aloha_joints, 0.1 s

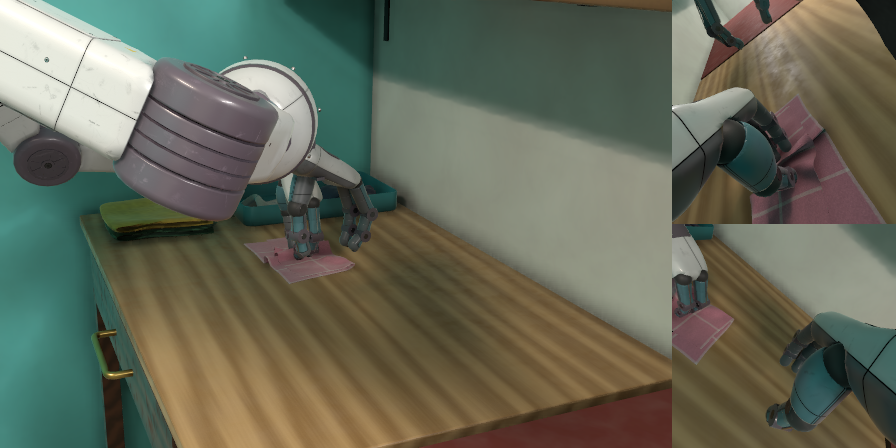R joints 73 32 -86 105 32 -68 65, 660 23 121, -1 -1 -100, 96 26 -1, 62, tips 21 17 153, 30 99 154, 6 99 154. L joints 38 25 -11 74 64 -90 -78, 686 288 21, 1 1 -100, -11 99 1, 20, tips 21 -35 154, 29 -80 155, 6 -72 155. Torso joints 552. Base. Camera 288 -1158 543, 30 91 -30, 95 -31 1
[0.668, 0.440, -0.197, 1.285, 1.114, -1.579, -1.364, 0.17, 0.021, -0.035, 0.154, 0.029, -0.080, 0.155, 0.006, -0.072, 0.155, 1.276, 0.562, -1.495, 1.834, 0.554, -1.190, 1.138, 0.52, 0.021, 0.017, 0.153, 0.030, 0.099, 0.154, 0.006, 0.099, 0.154, 0.552, 0.000, 0.000, 0.000]

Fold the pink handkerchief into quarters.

[0.668, 0.438, -0.199, 1.284, 1.112, -1.576, -1.362, 0.08, 0.021, -0.041, 0.154, 0.030, -0.075, 0.155, 0.006, -0.066, 0.155, 1.277, 0.562, -1.494, 1.834, 0.555, -1.191, 1.137, 0.52, 0.021, 0.016, 0.153, 0.030, 0.099, 0.154, 0.006, 0.100, 0.154, 0.552, 0.000, 0.000, 0.000]
